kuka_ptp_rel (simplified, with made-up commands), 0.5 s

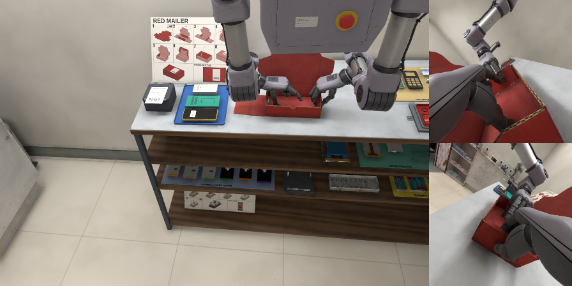R joints -12 -4 97 44 -84 -92, 298 -98 39, 2 19 -98, 6 98 20, 8, tips 13 36 123, 22 59 124, 5 59 124, -12 44 56, -28 40 51. L joints -3 -5 81 62 -87 -102, 309 26 40, -3 -49 -87, 3 87 -49, 57, tips 15 1 123, 25 -97 126, 5 -43 75, -11 -40 66, -27 -38 60. Torso joints 673. Base. Camera -861 133 987, 69 14 -71, 10 -99 -9

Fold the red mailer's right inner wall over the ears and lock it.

R: PTP_REL {A1 0.17, A2 3.91, A3 -1.37, A4 8.87, A5 1.01, A6 -1.19}
R: GRIP(0.0)
R: SET_index({index_x 0.0, index_y -1.1, index_z -1.4})
R: SET_middle({middle_x 0.0, middle_y -0.8, middle_z -1.5})
L: PTP_REL {A1 0.07, A2 -0.10, A3 -0.16, A4 -0.05, A5 0.06, A6 -0.08}
L: GRIP(70.0)
